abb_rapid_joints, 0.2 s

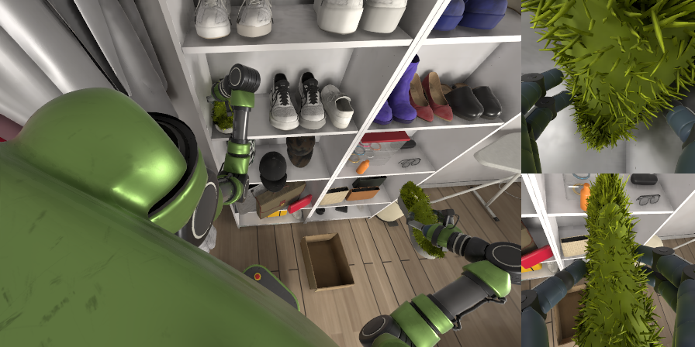R joints 17 14 103 53 -108 34, 638 -232 1172, 73 30 -61, 55 -78 28, 44, tips 0 -29 145, 12 30 146, -12 34 146. L joints 30 27 114 124 108 93, 509 604 1314, 40 52 -76, -79 62 0, 81, tips 0 52 146, 12 -51 147, -12 -42 147. Torso joints 816. Camera 88 46 1808, 41 35 -84, 65 -76 0
T_ROB_R: MoveAbsJ [17.3,14.3,103.3,53.4,-108.5,34.0], vmax, fine, tool0;
T_ROB_R: g_MoveTo 44.0;
T_ROB_R: Set_thumb [0.0,-28.8,144.7];
T_ROB_R: Set_index [11.5,30.2,145.7];
T_ROB_R: Set_middle [-11.5,34.4,145.6];
T_ROB_L: MoveAbsJ [29.8,27.2,113.8,124.4,108.0,93.2], vmax, fine, tool0;
T_ROB_L: g_MoveTo 81.3;
T_ROB_L: Set_thumb [0.0,52.0,145.6];
T_ROB_L: Set_index [11.5,-50.8,146.7];
T_ROB_L: Set_middle [-11.5,-42.1,146.7];
Set_torso [815.9];

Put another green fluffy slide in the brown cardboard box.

T_ROB_R: MoveAbsJ [17.3,14.3,103.4,53.4,-108.5,34.1], vmax, fine, tool0;
T_ROB_R: g_MoveTo 29.2;
T_ROB_R: Set_thumb [0.0,-5.3,136.8];
T_ROB_R: Set_index [11.5,9.2,139.9];
T_ROB_R: Set_middle [-11.5,18.7,142.2];
T_ROB_L: g_MoveTo 68.9;
T_ROB_L: Set_thumb [0.0,41.1,145.6];
T_ROB_L: Set_index [11.5,-42.8,146.7];
T_ROB_L: Set_middle [-11.5,-34.3,145.8];
